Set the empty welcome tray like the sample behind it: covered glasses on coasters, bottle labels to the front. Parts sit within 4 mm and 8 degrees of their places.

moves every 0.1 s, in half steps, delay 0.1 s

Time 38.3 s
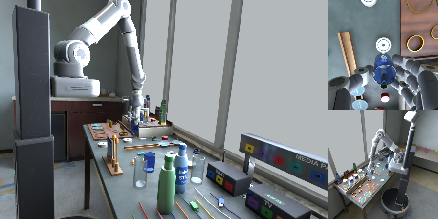C509 R454570552499600504466495594046t500467675i530527677m500536679r470527677e430409524

R409498558500502502500
R409498558
R409498558
R409500560502500500500
R411500560502502500500
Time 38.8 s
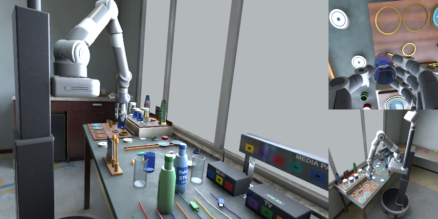C509 R428570568498600504467495594046t500467675i530527677m500536679r470527677e410410533

R411500558
R409502560e418518519
R409504560502500500500e418522519
R407506560e426522516
R409508558502502500500i500499500m500487498r500499500e431526515
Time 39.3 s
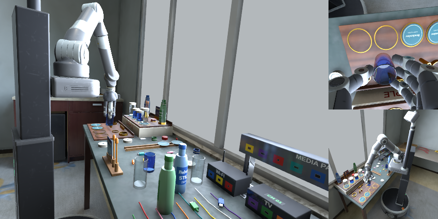C509 R403571585498600505468495595046t500467675i530527677m500536679r470527677e388414539

R412510556e435530514
R414516557
R423522550
R446530534
R470532519
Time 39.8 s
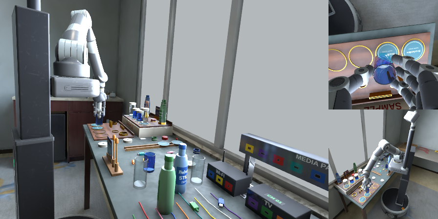C509 R380576601498600505469495595046t500467675i530526677m500536679r470526677e370423544

R489520506
R500504502
hold
R502498498500502500500
hold
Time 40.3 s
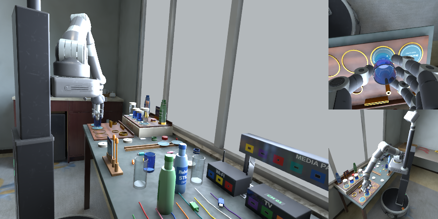C509 R377580602498600506469494595046t500467676i530526677m500536679r470526677e368427546

hold
hold
hold
hold
R502498500
hold
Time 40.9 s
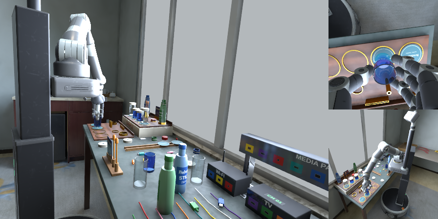C509 R377580602498600505470494595046t500467676i530526677m500536679r470526677e368427546

hold
hold
R498508502
R498516502502500500500
R498514500
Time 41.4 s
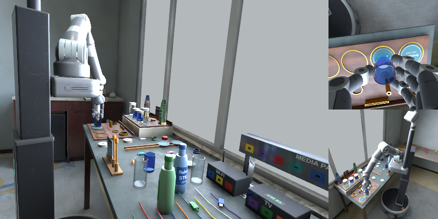C509 R377581602498600505470494595046t500467676i530526677m500536679r470526677e368428546

R500508500
hold
hold
hold
hold
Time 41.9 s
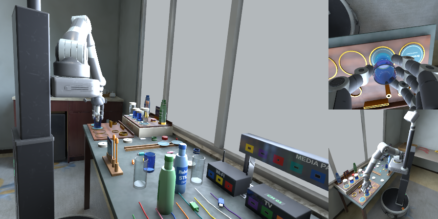C509 R377583603498600506470494595046t500467676i530526677m500536679r470526677e368429548

R500500498
R498504498t500506499m500490498
Rt500502500m500496499
R500500500t500499500i500501500m500501500r500501500
Rt500498500i500503500m500502500r500503500
Rt500497500i500504500m500503500r500504500
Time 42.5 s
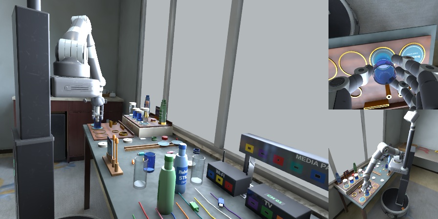C509 R377583602498600506470494595047t500466676i530526677m500537679r470526677e368430548

Rt500496500i500505500m500504500r500505500
Rt500492500i500511501m500506500r500511501
Rt500494500m500502500
Rm500499499
Ri500504500r500504500
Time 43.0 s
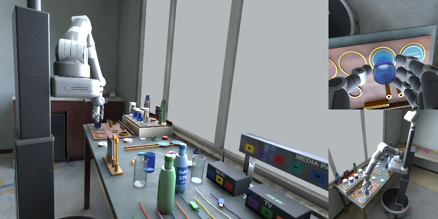C509 R377583602498600506470494595059t500460676i530536678m500543679r470536678e368430548

R500496500t500497500i500503500m500500499r500503500
R500478498
R503458496t500496500i500504500m500503500r500504500
R519448485t500496500
R538450468t500497500m500502500
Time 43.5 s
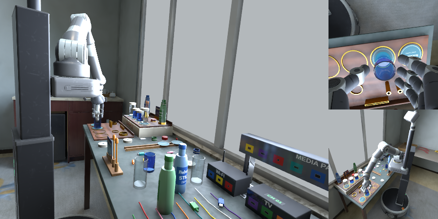C509 R377578602498600506470493595062t500457676i530541678m500542678r470541678e368426545

R557458451
R571464439e546450469
R576468431498498500500e552454468
R577472428e554458466
R577476428e554460466
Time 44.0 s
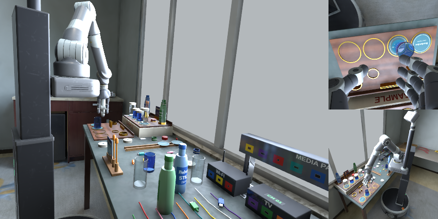C509 R393567588498600507469493595066t500454676i530543678m500544678r470543678e380412537

R575476427e554464466
R575478425498498500500e553466464
R575480425
R573482425
R573482425
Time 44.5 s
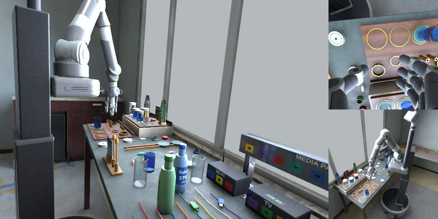C509 R414560567498600506468493595066t500454676i530543678m500544678r470543678e396402526

R572482423
R572482423498500500500
R572484421
R570486420498498500500e531486459
R570486420e527488460
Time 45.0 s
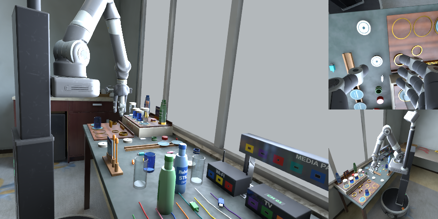C509 R434555545498600506468494594066t500454676i530543678m500544678r470543678e411395512

R568486420e529488458
R566486418e529490458
R566486418e527492460
R568486418e525494461
R566488418496500497500e526496466
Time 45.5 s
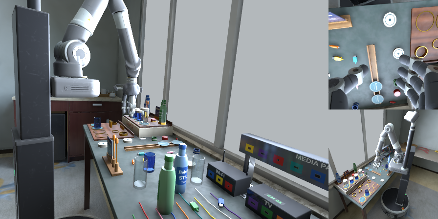C509 R453551522498600506467494594066t500454676i530543678m500544678r470543678e419392499

R564488417496498497500e526498468
R565488415e526500468
R565490413e525504470
R563490413498500500500
R561490413
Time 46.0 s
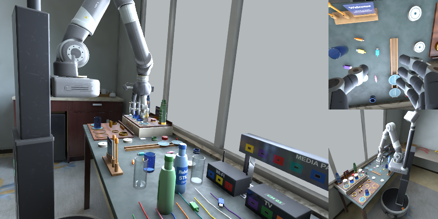C509 R473547496498600505466495594066t500454676i530543678m500544678r470543678e428392487

R561490413
R559492412498498500500
R559492412
R557492410
R557494410e538516478
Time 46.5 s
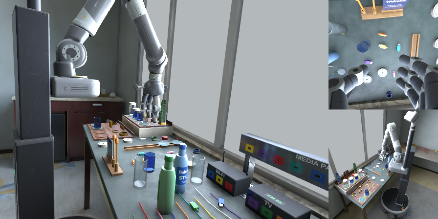C509 R488545474498600504465495593066t500454676i530543678m500544678r470543678e436394480

R557496410
R555496410
R554496408
R554498408498498498500
R554500408
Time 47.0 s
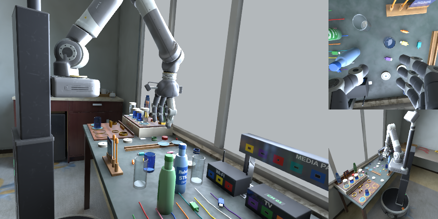C509 R504544448498600504465495593066t500454676i530543678m500544678r470543678e447399471

R551504409
R547510410498500500500
R544516418e532534442
R530524442e522528443
R515528468e516520466
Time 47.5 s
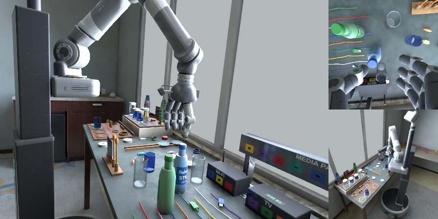C509 R518546423498600504464496593066t500454676i530543678m500544678r470543678e458409458

R506518491
R502506500
hold
hold
hold
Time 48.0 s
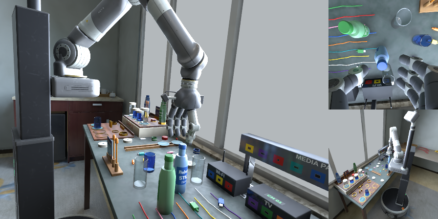C509 R520550418498600503464496593066t500454676i530543678m500544678r470543678e461412453

hold
R498500502
hold
hold
R500498500
hold
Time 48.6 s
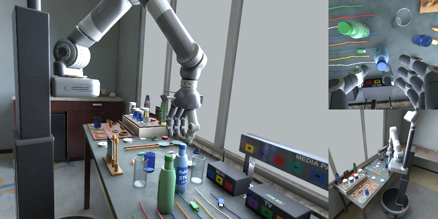C509 R520550419498600503464496593066t500454676i530543678m500544678r470543678e460412453

R500502498
R502520498
R507536497500504500500
R504546499
R502550500
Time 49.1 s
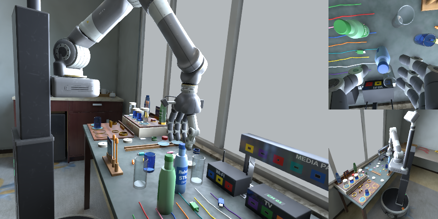C509 R521555418498600503465496594066t500454676i530543678m500544678r470543678e463414452

R498552502e514524474
R500550500
R500548498
R500550502t500501500
R500546502t500504500i500498500m500498500r500498500
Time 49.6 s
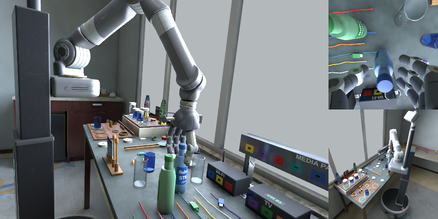C509 R521569418498600503466496594066t500454676i530543678m500544678r470543678e468422447

R500538498t500501500i500499500m500500501r500499500
R498522500t500504500i500498500m500498500r500498500
Rt500500501i500499500m500499500r500499500
Rt500499500
R500500500t500504500i500496500m500496500r500496500
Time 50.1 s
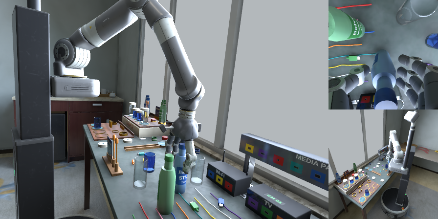C509 R521576418498600503465496594063t500456676i530542678m500542678r470542678e471427445

Rt500512500i500488500m500488500r500488500
Ri500488500m500488500r500488500
Rt500513500i500488500m500488500r500488500
Rt500500499i500488500m500501500r500488500
Rt500499499i500488500m500501499r500488500
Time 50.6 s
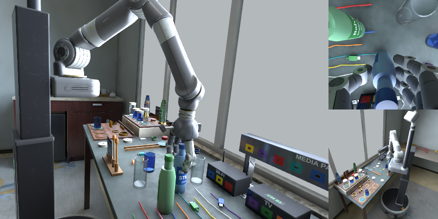C509 R521576418499600503465496594049t500464677i530529678m500536679r470529678e471427445

Rt500505498i500500499m500495498r500500499
Rt500513498i500501499m500492499r500501499
Rt500519496i500499498m500489498r500499498
Rt500519495i500496498m500487498r500496498
Rm500484497r500495499
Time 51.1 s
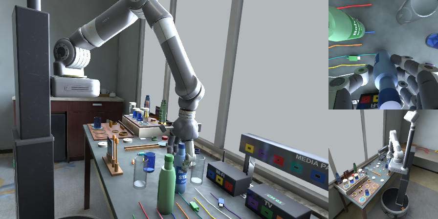C509 R521576418499600503465496594048t500467676i530523677m500539679r470524677e471427445

Ri500496499m500483496
Rr500495499
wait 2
R497476504500502500500
R496452512500506500500
R489434531500512498500
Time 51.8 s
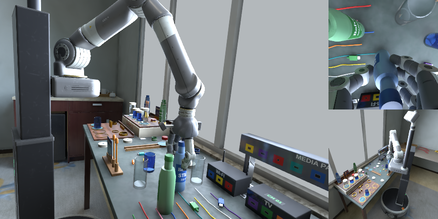C509 R520573419498600503467496594047t500468676i530522677m500538679r470523677e470426445

R481428556500518500500
R473436577500520500500
R467450588500520502500e462450569
R464460593500520502500e464458569
R464468595500520500500e461460563
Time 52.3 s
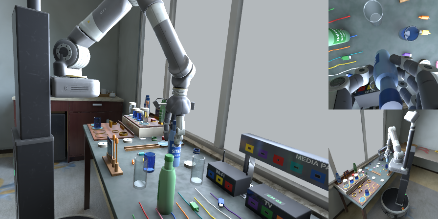C509 R514557437500600503484497599047t500468676i530522677m500538679r470523677e460411459

R462474595500520500500
R460478597502520502500
R459480599502520502500
R459484599502520500500
R457486598500520500500
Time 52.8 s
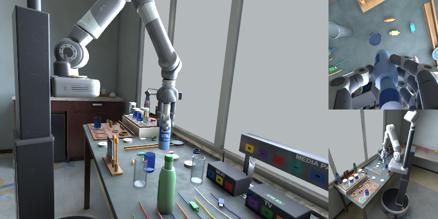C509 R503551465501600504504496600047t500468676i530522677m500538679r470523677e449401475

R456488596500520502500
R456490596502520502500
R456490596502520500500e460488546
R456492596502520500500e458490548
R454494598502518500500
